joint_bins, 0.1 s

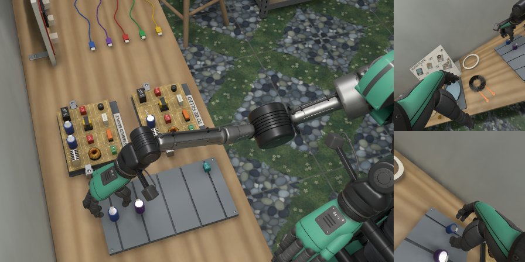R joints 74 18 -9 52 14 -76 5, 748 -345 69, -1 0 -100, 98 -18 -1, 47, tips 15 15 125, 24 77 126, 6 78 125, -10 40 66, -21 39 60. L joints 123 28 -78 107 77 -98 76, 491 10 278, 0 0 -100, -100 0 0, 96, tips 15 12 123, 21 -106 124, 4 -106 125, -13 -107 122, -28 -104 102. Torso joints 169. Base. Camera 832 210 1104, -29 -51 -81, -87 49 1

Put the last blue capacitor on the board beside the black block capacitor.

128 128 128 128 128 128 128 125 128 128 128 128 128 128 128 128 128 128 128 128 128 128 128 128 128 128 128 128 128 128 255 128 128 128 128 128 128 128 128 128 128 128 128 128 128 128 128 128 128 128
